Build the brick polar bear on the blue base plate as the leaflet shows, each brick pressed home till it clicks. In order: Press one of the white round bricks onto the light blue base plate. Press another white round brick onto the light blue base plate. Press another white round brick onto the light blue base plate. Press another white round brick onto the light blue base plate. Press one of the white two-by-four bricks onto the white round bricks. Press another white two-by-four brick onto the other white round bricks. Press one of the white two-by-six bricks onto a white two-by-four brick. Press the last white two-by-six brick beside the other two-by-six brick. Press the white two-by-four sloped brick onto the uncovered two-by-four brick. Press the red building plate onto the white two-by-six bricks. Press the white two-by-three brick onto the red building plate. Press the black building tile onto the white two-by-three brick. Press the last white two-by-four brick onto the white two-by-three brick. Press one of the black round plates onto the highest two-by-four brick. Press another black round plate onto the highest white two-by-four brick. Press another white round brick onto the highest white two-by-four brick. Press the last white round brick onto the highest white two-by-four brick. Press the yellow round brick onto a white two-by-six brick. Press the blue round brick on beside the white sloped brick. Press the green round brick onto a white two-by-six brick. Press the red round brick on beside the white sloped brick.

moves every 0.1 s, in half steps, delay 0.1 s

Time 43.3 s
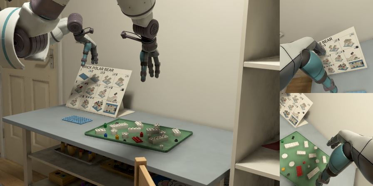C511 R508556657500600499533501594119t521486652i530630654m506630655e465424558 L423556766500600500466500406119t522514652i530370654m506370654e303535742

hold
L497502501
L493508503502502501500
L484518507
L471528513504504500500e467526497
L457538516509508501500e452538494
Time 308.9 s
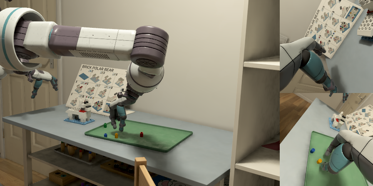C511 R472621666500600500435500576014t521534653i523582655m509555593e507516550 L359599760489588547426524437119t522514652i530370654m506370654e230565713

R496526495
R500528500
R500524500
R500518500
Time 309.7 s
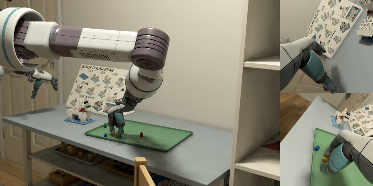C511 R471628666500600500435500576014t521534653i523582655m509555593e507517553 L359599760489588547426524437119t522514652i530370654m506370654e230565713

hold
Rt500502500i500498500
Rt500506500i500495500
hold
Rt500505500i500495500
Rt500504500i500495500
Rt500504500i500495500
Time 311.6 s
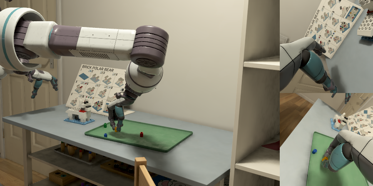C511 R471616667501600500431501572001t521542653i524573654m509554583e506514549 L359599760489588547426524437119t522514652i530370654m506370654e230565713

R474410536499476502500t502513496m500500497
R466416549499474502500
R457426560499472502500m500501498
R451442571499470502500e524522592
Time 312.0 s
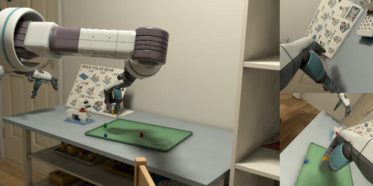C511 R464597675500600500419500559001t521542653i524573654m509554580e509517558 L359599760489588547426524437119t522514652i530370654m506370654e230565713

R445456576499470502500e522518611
R442466584500472500500
R440478585500474500500
R440486585499476502500
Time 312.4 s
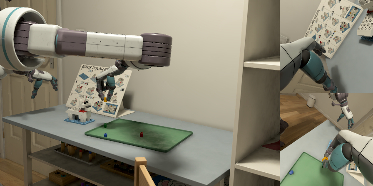C511 R452588692499600500408499540001t521542653i524573655m509555579e513522584 L359599760489588547426524437119t522514652i530370654m506370654e230565713

R438494584501476503500
R438498584502476501500e489516624
R438502584500476500500e482514622
R439506587502476501500e474514624
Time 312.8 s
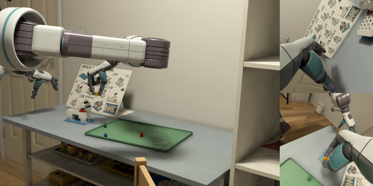C511 R439587711498600499402498522001t521542653i524573655m509555579e510526612 L359599760489588547426524437119t522514652i530370654m506370654e230564713

R439512587502474501500
R441516583500470500500
R442522582500468500500
R447530573502466501500e446520610
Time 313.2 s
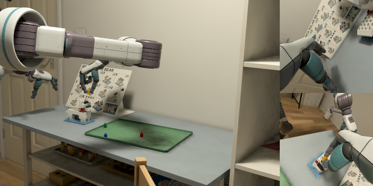C511 R425590729497600498400497501001t521542653i524573655m509555579e501531639 L359599760489588547426524437119t522514652i530370654m506370654e230565713

R456540562502466501500e446520594
R470550543503470499500e454524573
R484560523501476498500e465528547
R495558509500486500500e478526524
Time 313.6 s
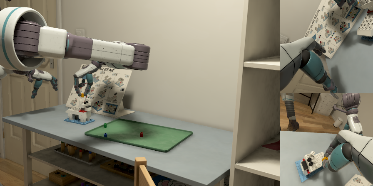C511 R417600741497600498403496476001t521543653i524573655m509555579e491536655 L359599760489588546426524437119t522514652i530370654m506370654e230565713

R499552502e489522507
R500546500
R500532500
R500518500
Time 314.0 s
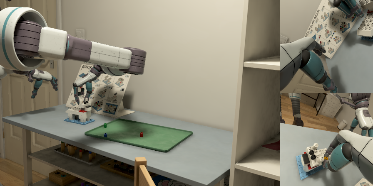C511 R416611742496600498404496473001t521543653i524573655m509555579e489541656 L359599760489588547426524437119t522514652i530370654m506370654e230564713

hold
hold
R501500498
hold
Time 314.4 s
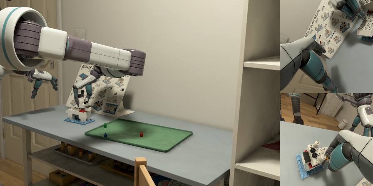C511 R416612742497600498404496473001t521543653i524573655m509555579e489541656 L359599760489588547426524437119t522514652i530370654m506370654e230564713

hold
R498502499500500496500t503513497m500501500
R496504500502500492500
R496506500501500494500
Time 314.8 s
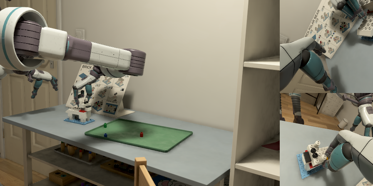C511 R416613742499600499404499473002t522542653i524573655m509556579e489541656 L359599760489588547426524437119t522514652i530370654m506370654e230564713

R498506499
R502504501
hold
R504504500499500502500
